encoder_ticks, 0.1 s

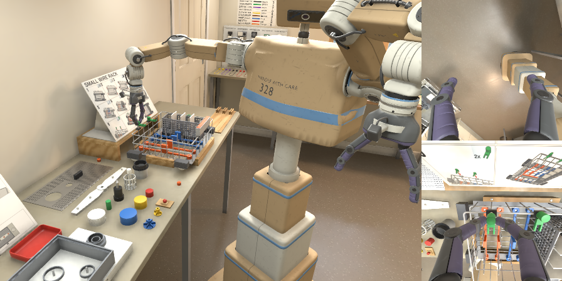R joints 96 78 -110 63 -77 9 -132, 296 -647 165, 2 2 -100, -88 -47 -3, 12, tips 0 -16 145, 0 13 146. L joints 130 -12 104 94 84 38 -79, 369 421 397, 0 0 -100, 0 -100 0, 126, tips 0 75 146, 0 -74 147. Torso joints 646. Base. Camera 978 571 725, -62 -65 -43, -73 68 3
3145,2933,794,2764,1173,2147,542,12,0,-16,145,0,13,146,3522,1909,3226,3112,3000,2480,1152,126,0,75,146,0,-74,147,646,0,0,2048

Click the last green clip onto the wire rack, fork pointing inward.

3136,2930,792,2764,1183,2151,545,1,0,-7,142,0,-1,140,3521,1909,3226,3111,3000,2480,1153,126,0,75,146,0,-74,147,646,0,0,2048
